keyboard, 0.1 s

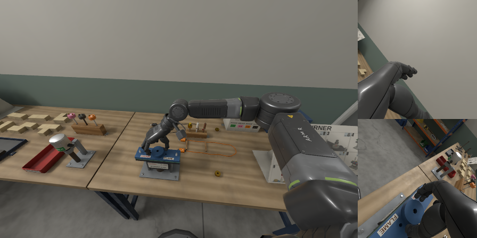R -92 445 328, 1 100 1, -97 1 -23, 61, tips 15 11 124, 24 86 126, 7 87 126, -10 40 66, -21 39 59. L -264 -17 188, 50 8 86, 84 19 -50, 96, tips 15 12 123, 21 -106 124, 4 -106 125, -13 -107 122, -28 -104 102. Base. Head -15 38. Camera 1430, 0 63 78, 100 -1 0

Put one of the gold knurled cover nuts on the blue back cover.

R> d6 r16 s1 i2 j1 x15 index 0 -2 0 middle 0 -3 0
